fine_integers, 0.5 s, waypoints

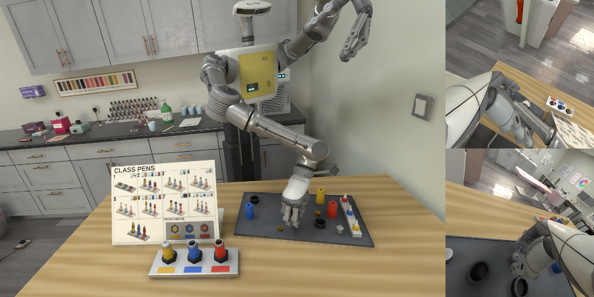R 672 -267 43, 0 1 -100, 27 -96 -1, 30, tips 15 27 134, 26 73 136, 7 74 135, -11 44 71. L 693 -203 585, -42 -54 -73, -79 -17 59, 104, tips 9 10 133, 25 -112 135, 6 -113 135, -11 -113 131. Base. Camera 1109 -708 593, -83 38 -40, 46 88 -12
67233,-26731,4307,-31047,-4351,57,3028,1467,2676,13394,2562,7279,13570,699,7369,13536,-1096,4379,7108,69329,-20284,58499,19636,-13594,-605,10370,877,990,13310,2490,-11247,13484,650,-11255,13531,-1137,-11320,13130,0,0,0

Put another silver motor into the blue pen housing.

67159,-26812,3002,-31084,-4126,1,1425,1610,3343,13496,2566,6125,13579,698,6400,13540,-1099,4378,7118,69347,-20294,58452,19616,-13668,-630,10370,877,987,13310,2492,-11247,13484,650,-11253,13532,-1137,-11320,13130,2,-5,-4
